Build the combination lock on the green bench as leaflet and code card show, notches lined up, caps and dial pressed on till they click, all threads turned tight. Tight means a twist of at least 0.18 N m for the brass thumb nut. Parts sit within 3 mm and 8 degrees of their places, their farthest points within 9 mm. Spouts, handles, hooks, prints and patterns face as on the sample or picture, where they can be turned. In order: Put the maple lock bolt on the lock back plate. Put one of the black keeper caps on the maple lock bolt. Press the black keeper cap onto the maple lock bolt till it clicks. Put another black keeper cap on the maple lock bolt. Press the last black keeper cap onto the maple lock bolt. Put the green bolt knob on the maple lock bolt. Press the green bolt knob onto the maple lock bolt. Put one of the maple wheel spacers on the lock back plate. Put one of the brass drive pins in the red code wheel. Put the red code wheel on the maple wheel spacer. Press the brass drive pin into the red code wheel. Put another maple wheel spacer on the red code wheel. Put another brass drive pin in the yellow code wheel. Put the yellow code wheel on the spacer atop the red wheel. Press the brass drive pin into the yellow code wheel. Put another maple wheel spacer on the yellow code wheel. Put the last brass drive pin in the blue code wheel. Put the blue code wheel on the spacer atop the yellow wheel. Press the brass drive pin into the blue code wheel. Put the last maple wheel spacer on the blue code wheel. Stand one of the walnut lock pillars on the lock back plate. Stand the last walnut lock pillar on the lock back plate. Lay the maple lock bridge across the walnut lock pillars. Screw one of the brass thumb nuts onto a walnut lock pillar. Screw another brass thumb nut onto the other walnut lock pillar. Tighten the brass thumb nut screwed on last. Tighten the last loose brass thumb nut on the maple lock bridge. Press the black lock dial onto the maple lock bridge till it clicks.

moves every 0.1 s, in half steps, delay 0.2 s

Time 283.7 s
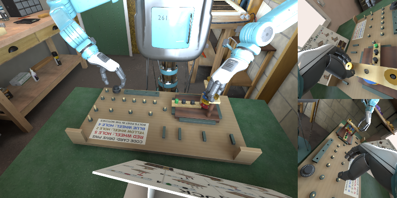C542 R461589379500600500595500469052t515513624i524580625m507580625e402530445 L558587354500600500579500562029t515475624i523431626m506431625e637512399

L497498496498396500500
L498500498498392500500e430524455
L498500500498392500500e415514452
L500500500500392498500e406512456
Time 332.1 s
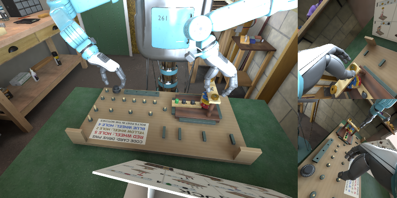C542 R461590379500600500595500469052t515513624i524580625m507580625e402530445 L557582354500600499406500535036t515479624i523428625m507428625e599513382

B494500500
B480499500
B465499500
B455499500
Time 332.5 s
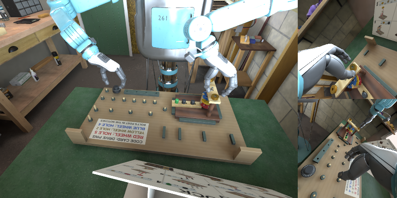C542 R461590380500600500595500469052t515513624i524580625m507580625e402530446 L558582355500600500406500535036t515479624i523428625m507428625e600513383

B452499500
B458499500
B472499500
B489499500
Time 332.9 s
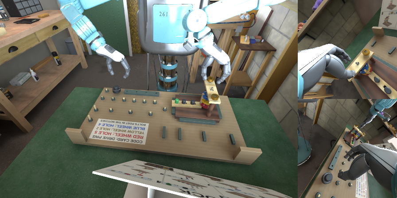C542 R464589401500600500595500469052t515513624i524580625m507580625e404530464 L560582375500600499406500535036t515479624i523428625m507428625e602513401

hold
hold
hold
hold
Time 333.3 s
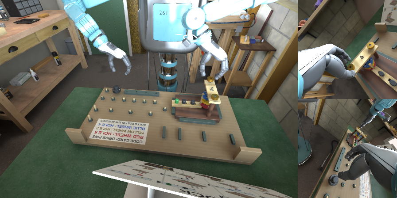C542 R464590406500600500595500469052t515513624i524580625m507580625e405530471 L560582380500600499406500535036t515479624i523428625m507428625e602513409

hold
hold
L507506507
L513512514502500500500e511494502
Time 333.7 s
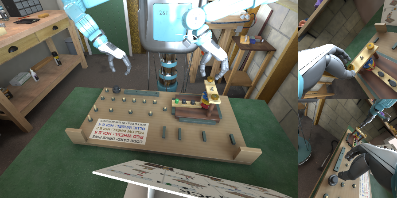C542 R464590405500600500595500469052t515513624i524580625m507580625e405530471 L560582380500600499406500535036t515479624i523428625m507428625e602513408

L510522510e500490500
L503524504e494496499
L500516500
L500506500
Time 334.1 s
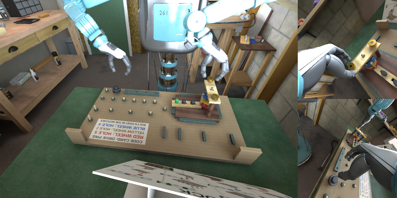C542 R464590405500600500595500469052t515513624i524580625m507580625e405530471 L562585381500600500406500535036t515479624i523428625m507428625e603512408

hold
hold
Lt500498500i500503500m500502500
L500500500500502500500t500492500i500508500m500508500
Lt500498500i500501500m500501500
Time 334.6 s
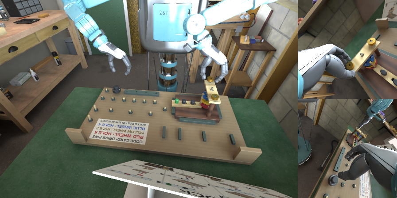C542 R464590405500600500595500469052t515513624i524580625m507580625e405530471 L562587381500600500406500535036t515479624i523428625m507428625e603512408

L500500500500502500500t501488498i500506499m500505499
L500500500500504500500t500498500i500504500m500503500
L500500500500512500500t500497500
L502500500500548500500t499504501i500499500m500504501
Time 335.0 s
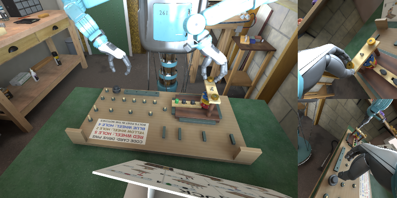C542 R464590405500600500595500469052t515513624i524580625m507580625e405530471 L562587381500600500407500536023t516472624i524434625m507433625e603512408

L500500500500586502500t500494499i500504499m500502499e553476512
L500500500500604502500t501482495i499510497m499507497
L500500500500608500500t503471489i498516495m499511494e576472526
L500500500500608500500t503471488i497516494m499512494
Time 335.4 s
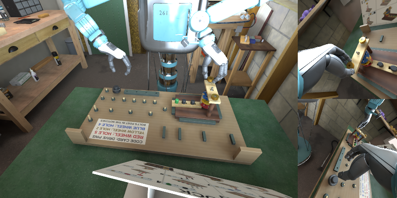C542 R464590405500600500595500469052t515513624i524580625m507580625e405530471 L562587381500600500424500565022t515473624i524434625m507437625e609510410

L500498500500608500500t503471488i497517494m500513494
L500498500500610502500t503473489m500513495
L500498500500608502500m500512495e584512551
L498500502500600500500t503475490i497516495
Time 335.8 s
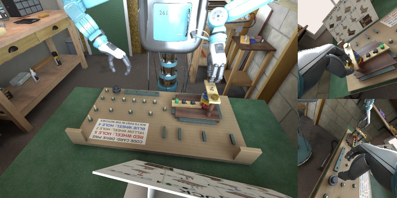C542 R464590405500600500595500469052t515513624i524580625m507580625e405530471 L562587381500600500503500600017t515468624i524436625m506438624e626506416

L498500502500592500500t502477492i498515496m500510496
L498500502502578502500t502480493i498514496
L498500502502558502500t502481494m500509497
L498500502500544500500t502483494i497511496m500507497
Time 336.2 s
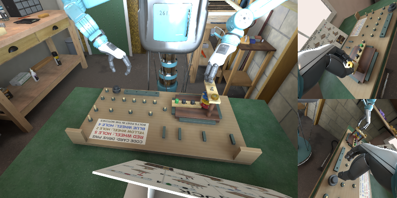C542 R464590405500600500595500469052t515513624i524580625m507580625e405530471 L563587381501600500568500573017t515468624i525436626m506438624e638505424

Re500500500 L498500502500540500500t502485496m500506498e486484493
L498500502502538500500t502487496i498510497
Re500500500 L498500502502540500500t502486496e521554504
L498500502500554498500t502485495e524580506
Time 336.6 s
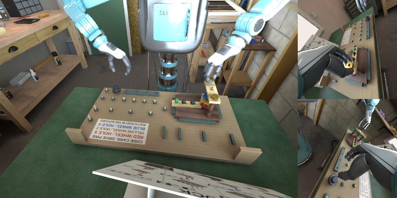C542 R464590405500600500595500469052t515513624i524580625m507580625e405530471 L563587381500600500587500550018t515469624i524436626m506437625e635498423

L500500502500568498500e510586500
L500500502502576500500
L500500502502590500500
L500500502500604500500
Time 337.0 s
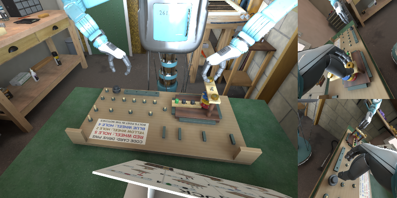C542 R464590405500600500595500469052t515513624i524580625m507580625e405530471 L563587381501600500600499508018t515469624i524436626m506437625e638512423

L501500504500610500500t502484495i498511496m500507497e417518453
L501500504500610500500t503484495
L500500502500610500500
L500500502500610498500t504482495i498511497m500508497e393498466
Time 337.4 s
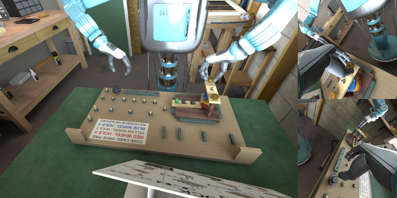C542 R464590405500600500595500469052t515513624i524580625m507580625e405530471 L562587381500600500579500438018t514469624i524437625m506437625e626520416

L500500502499610496500t503481494
L502500502497610496500t503479493e411488481
L502500502498610498500t503480493m500506497
L502500500498608498500t503482494i498510497m500505498e448482494
